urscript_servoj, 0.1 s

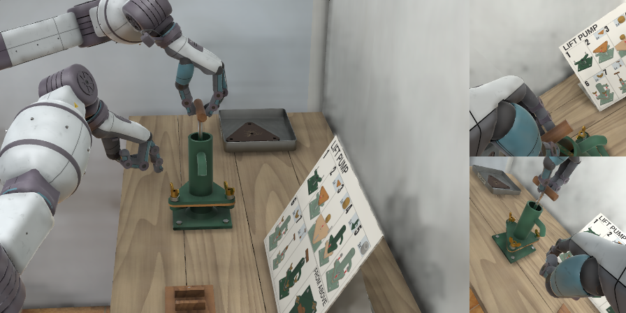R joints 114 56 -60 137 70 -85 52, 584 -116 212, 0 1 -100, 91 42 0, 0, tips 44 95 117, 40 136 149, 7 50 80. L joints 130 42 -73 113 66 -94 66, 748 91 284, 0 0 -100, -100 1 0, 17, tips 21 -36 153, 29 -73 154, 6 -72 154. Torso joints 284. Base. Camera 671 -1567 944, 8 90 -43, 100 -9 1
servoj([1.9953, 0.9833, -1.0547, 2.3958, 1.2292, -1.4915, 0.9114]) # right
rq_move(255) # right
set_thumb([0.044, 0.095, 0.117]) # right
set_index([0.040, 0.136, 0.149]) # right
set_middle([0.007, 0.050, 0.080]) # right
servoj([2.2704, 0.7272, -1.2680, 1.9683, 1.1463, -1.6397, 1.1531]) # left
rq_move(220) # left
set_thumb([0.021, -0.036, 0.153]) # left
set_index([0.029, -0.073, 0.154]) # left
set_middle([0.006, -0.072, 0.154]) # left
set_torso([0.284])
set_base([0.000, 0.000, 0.0000])

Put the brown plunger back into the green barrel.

servoj([1.9918, 0.9844, -1.0567, 2.3960, 1.2261, -1.4888, 0.9109]) # right
servoj([2.2425, 0.7336, -1.2765, 1.9843, 1.1205, -1.6244, 1.1650]) # left
rq_move(251) # left
set_thumb([0.021, -0.053, 0.148]) # left
set_index([0.030, -0.064, 0.150]) # left
set_middle([0.007, -0.063, 0.149]) # left
set_torso([0.286])
